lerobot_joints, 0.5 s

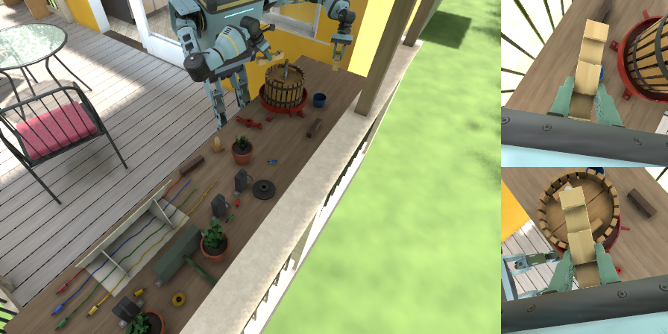R joints 92 24 -69 125 -97 80 14, 335 32 385, 6 50 -87, 99 -11 0, 30. L joints 57 86 -48 102 -75 63 -40, 443 451 294, 32 -39 -86, -77 -64 0, 30. Torso joints 493. Base. Camera 1393 -815 1168, -51 36 -78, 57 82 0
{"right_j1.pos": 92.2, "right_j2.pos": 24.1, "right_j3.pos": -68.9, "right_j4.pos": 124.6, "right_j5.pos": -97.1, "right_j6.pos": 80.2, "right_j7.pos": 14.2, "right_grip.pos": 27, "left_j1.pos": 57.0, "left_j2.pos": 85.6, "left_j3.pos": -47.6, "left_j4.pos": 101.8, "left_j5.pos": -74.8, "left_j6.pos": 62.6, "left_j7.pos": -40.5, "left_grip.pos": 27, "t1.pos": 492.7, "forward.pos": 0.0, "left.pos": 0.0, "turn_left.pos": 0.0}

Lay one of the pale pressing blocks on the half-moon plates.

{"right_j1.pos": 89.5, "right_j2.pos": 10.0, "right_j3.pos": -74.1, "right_j4.pos": 113.3, "right_j5.pos": -95.4, "right_j6.pos": 77.3, "right_j7.pos": -5.0, "right_grip.pos": 0, "left_j1.pos": 57.0, "left_j2.pos": 85.6, "left_j3.pos": -47.6, "left_j4.pos": 101.8, "left_j5.pos": -74.6, "left_j6.pos": 62.5, "left_j7.pos": -40.5, "left_grip.pos": 0, "t1.pos": 492.8, "forward.pos": 0.0, "left.pos": 0.0, "turn_left.pos": 0.0}
